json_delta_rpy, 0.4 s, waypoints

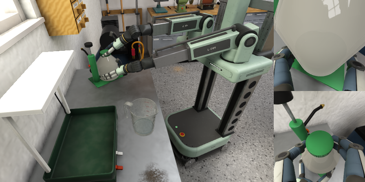R 737 -220 1085, 70 -42 -57, -51 -86 0, 62, tips 0 -39 145, 12 40 147, -12 40 147. L 728 -201 943, 56 -71 -42, -79 -62 1, 126, tips 0 77 144, 12 -70 146, -12 -67 146. Camera 896 791 1537, -27 -74 -62, -93 37 -4

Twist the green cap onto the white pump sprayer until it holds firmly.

{"right": {"position": {"x": 0.4, "y": 1.3, "z": -0.9}, "rotation": {"roll": -0.1, "pitch": 0.0, "yaw": -9.1}, "grip": 0.38, "thumb": {"thumb_x": 0.0, "thumb_y": 29.9, "thumb_z": -7.7}, "index": {"index_x": 0.0, "index_y": -26.4, "index_z": -5.4}, "middle": {"middle_x": 0.0, "middle_y": -26.4, "middle_z": -5.4}}, "left": {"position": {"x": -1.1, "y": -1.8, "z": -0.9}, "rotation": {"roll": 0.1, "pitch": 0.0, "yaw": 0.0}, "grip": 0.90, "thumb": {"thumb_x": 0.0, "thumb_y": -19.2, "thumb_z": 6.1}, "index": {"index_x": 0.0, "index_y": 23.3, "index_z": 3.9}, "middle": {"middle_x": 0.0, "middle_y": 20.3, "middle_z": 3.0}}}
